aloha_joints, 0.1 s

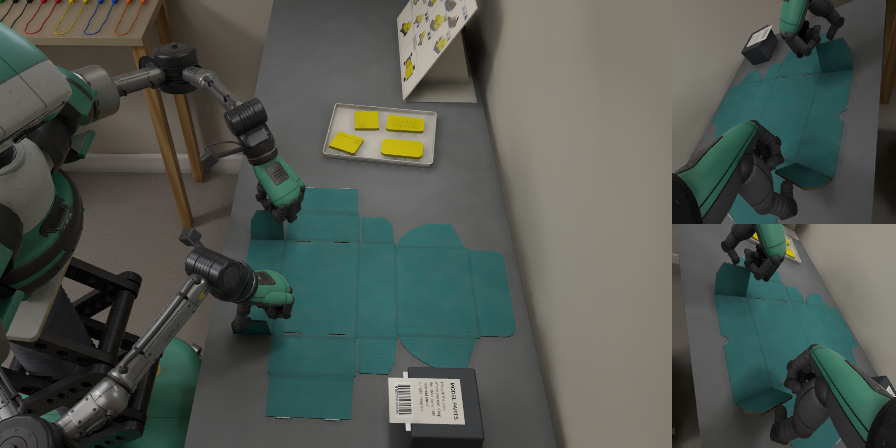R joints 88 54 -73 115 78 -72 19, 484 -116 63, -12 -9 -99, 75 65 -15, 10, tips 12 14 108, 20 35 72, 6 44 74, -10 40 66, -21 39 59. L joints 82 53 -66 115 76 -74 15, 487 117 63, -10 10 -99, -72 68 14, 9, tips 12 -15 107, 20 -35 72, 6 -44 74, -10 -40 66, -22 -39 60. Torso joints 200. Base. Camera 638 -731 973, -2 68 -73, 100 3 -1
[1.425, 0.927, -1.156, 2.003, 1.320, -1.300, 0.270, 0.10, 0.012, -0.015, 0.107, 0.020, -0.035, 0.072, 0.006, -0.044, 0.074, -0.010, -0.040, 0.066, -0.022, -0.039, 0.060, 1.535, 0.948, -1.280, 2.010, 1.356, -1.256, 0.337, 0.10, 0.012, 0.014, 0.108, 0.020, 0.035, 0.072, 0.006, 0.044, 0.074, -0.010, 0.040, 0.066, -0.021, 0.039, 0.059, 0.200, 0.000, 0.000, 0.000]

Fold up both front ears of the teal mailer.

[1.433, 0.851, -1.186, 1.997, 1.255, -1.310, 0.364, 0.09, 0.016, -0.015, 0.108, 0.020, -0.035, 0.073, 0.007, -0.044, 0.075, -0.011, -0.040, 0.066, -0.021, -0.039, 0.060, 1.534, 0.868, -1.300, 1.996, 1.291, -1.266, 0.433, 0.09, 0.016, 0.015, 0.107, 0.020, 0.035, 0.072, 0.006, 0.044, 0.074, -0.010, 0.040, 0.067, -0.021, 0.039, 0.060, 0.199, 0.000, 0.000, 0.000]
